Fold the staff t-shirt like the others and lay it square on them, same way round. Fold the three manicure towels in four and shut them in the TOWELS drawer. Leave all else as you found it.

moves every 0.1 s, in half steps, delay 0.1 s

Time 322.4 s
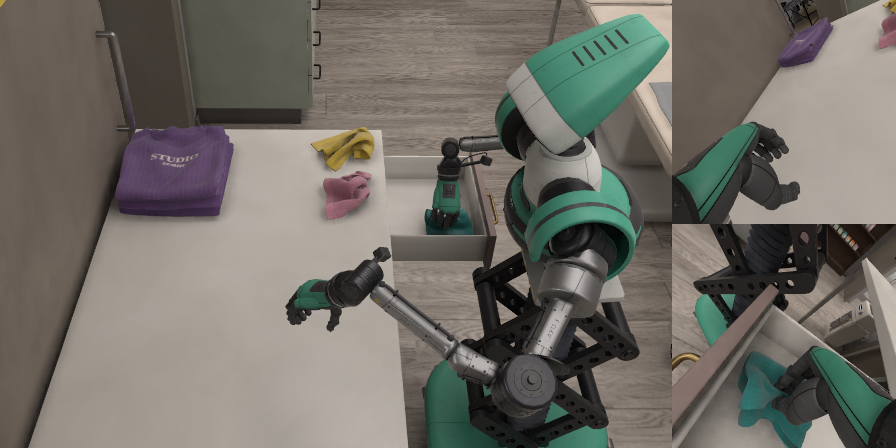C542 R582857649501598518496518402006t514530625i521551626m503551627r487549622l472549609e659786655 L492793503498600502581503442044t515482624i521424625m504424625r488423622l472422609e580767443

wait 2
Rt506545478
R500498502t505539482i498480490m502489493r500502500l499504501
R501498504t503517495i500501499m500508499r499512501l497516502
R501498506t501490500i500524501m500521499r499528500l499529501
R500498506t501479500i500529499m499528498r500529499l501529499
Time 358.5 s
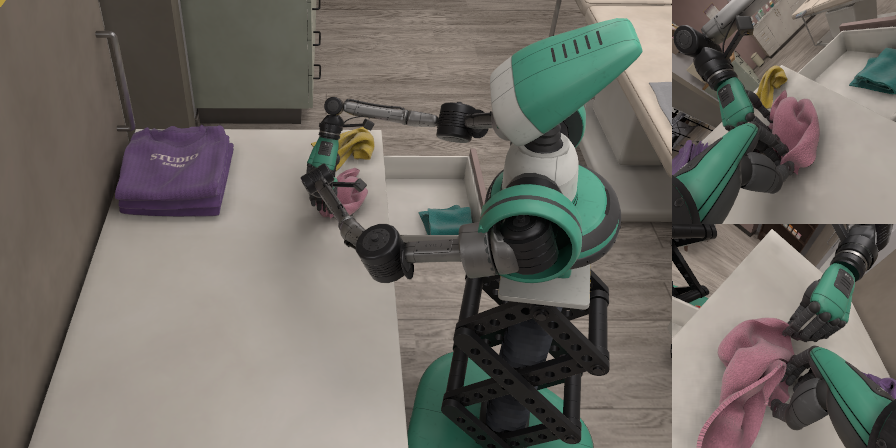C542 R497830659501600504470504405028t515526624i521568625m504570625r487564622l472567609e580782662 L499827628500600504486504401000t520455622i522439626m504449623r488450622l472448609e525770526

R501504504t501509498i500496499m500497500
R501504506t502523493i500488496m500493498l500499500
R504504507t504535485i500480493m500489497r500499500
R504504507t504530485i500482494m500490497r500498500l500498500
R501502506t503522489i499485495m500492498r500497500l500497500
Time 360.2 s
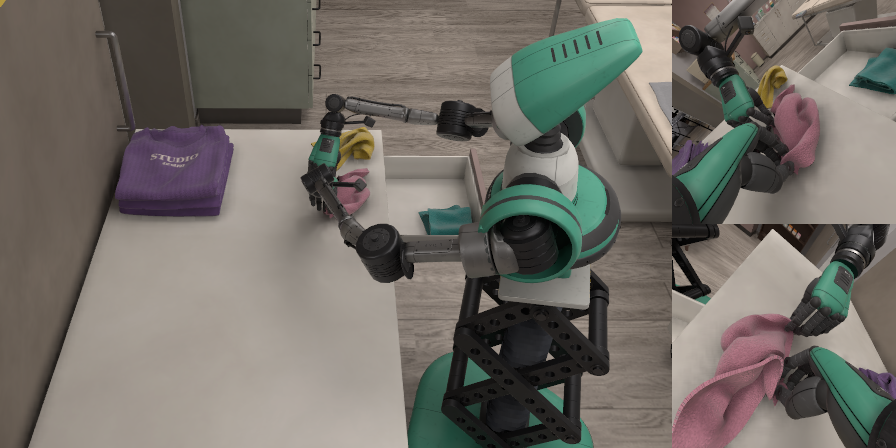C542 R498831662500600504470504405000t519546620i531556625m503556624r487554622l472556610e581781662 L498827628500600504486504401000t520455622i522439626m504449623r488450622l472448609e525770526

Rr500498500
Rt502529483i490480491l500498500
Ri493478490
Rt503529483m501490496r500499500
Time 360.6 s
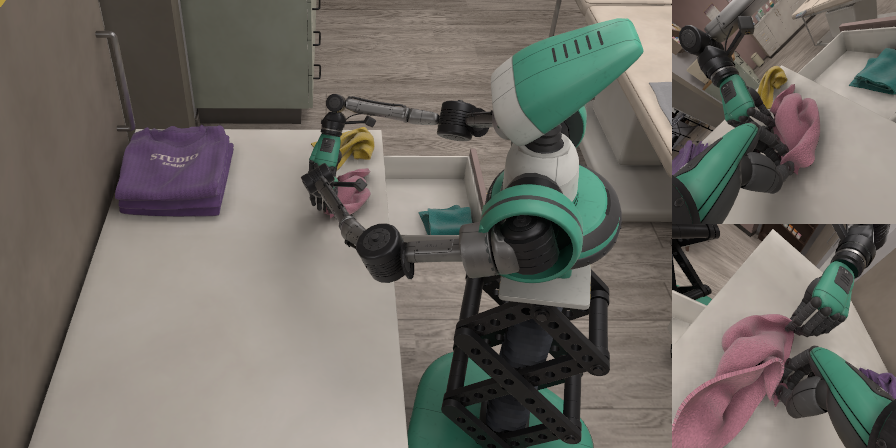C542 R499830662501600504470504405000t517547621i527557626m503556624r487552621l472554610e581781663 L499827628500600504486504401000t520455622i522439626m504449623r488450622l472448609e525770527

hold
Ri496476489
R500504500i497475489m502489495r500499500l500499500 L498498500
R500494500t506529482i497475489 L498490499
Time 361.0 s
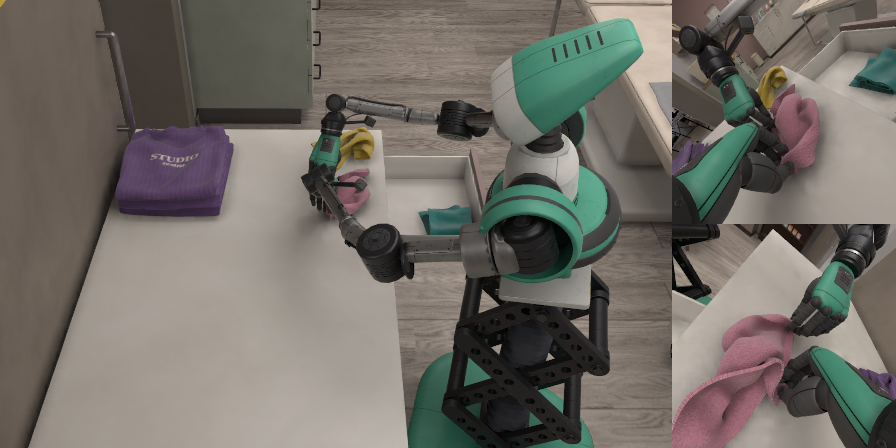C542 R499830662500600504470504405000t515547621i523558626m503556625r487551621l472553610e581781663 L499827628500600504486504401000t520455622i522439626m504449623r488450622l472448609e525770527

R500478500 L499478494
R499454496r500499500 L498462490
R499438494 L497450486e485474481
R500434492 L496446485
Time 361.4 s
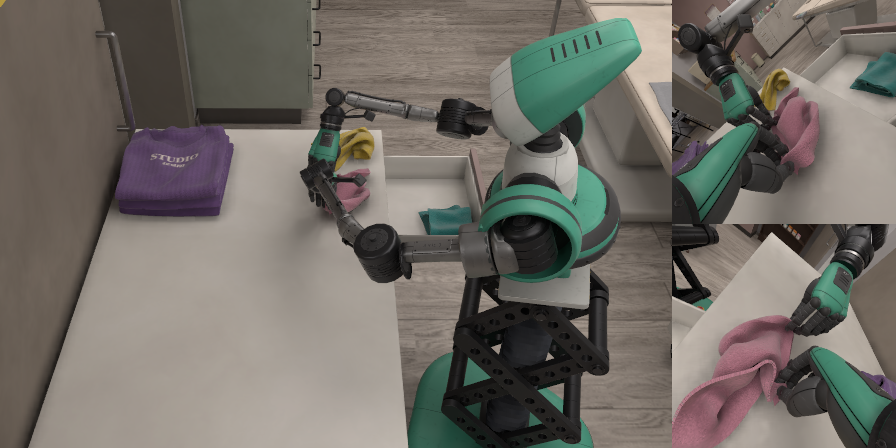C542 R498824662501600504471504405000t515547621i523558626m504556625r487550622l472552610e581780663 L498822627500600504486504401000t520455622i522439626m504449623r488450622l472448609e524768525

R499436490 L497448480
R500438485m501488494 L496444478
R501438481 L495440474
R504436476 L498440469
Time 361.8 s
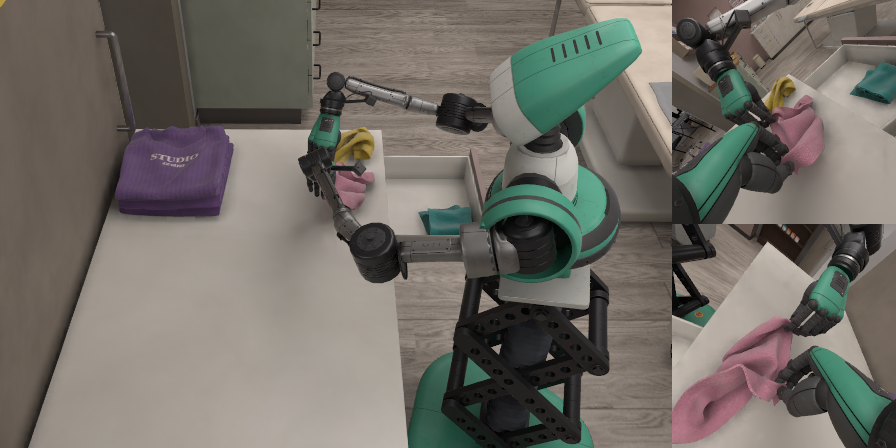C542 R499811659501600504471504404000t515547621i523558626m504556625r487549622l472552610e581777665 L497810623500600504486504401000t520455622i522439626m504449623r488450622l472448609e521763520

R505436472 L502438467
R506438466 L501438465e491470463
R507440463 L503440462
R506444459 L502442458
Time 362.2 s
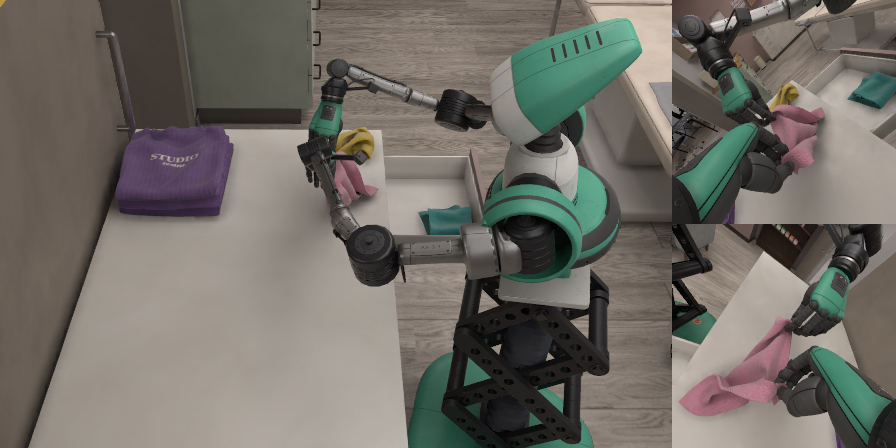C542 R500797653501600505471505404000t515547621i523558626m504556625r487549622l472552610e580775666 L497797616500600504487504401000t520455622i522439626m504449623r488450622l472448609e519758512

R507448457498502500500 L503444456
R507452457 L503450456
R509458456 L503456456
R509464454 L503462454
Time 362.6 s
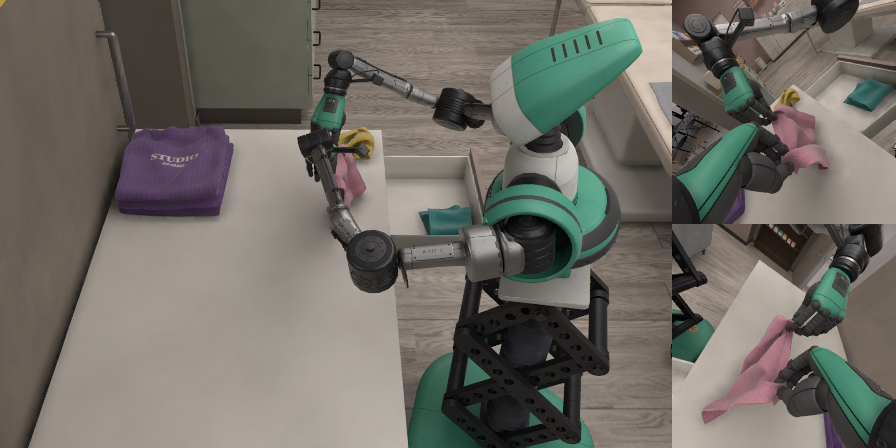C542 R501787644501600504470504405000t515547621i523558626m504556625r487549622l472552610e579774666 L498786606500600504487503401000t520455622i522439626m504449623r488450622l472448609e518753504

R509468454498504500500 L503468454500502498500
R508470452 L504470451500504498500
R510470452496506501500 L504472450500506500500e504486460
R512470449496506501500 L505472447500506500500
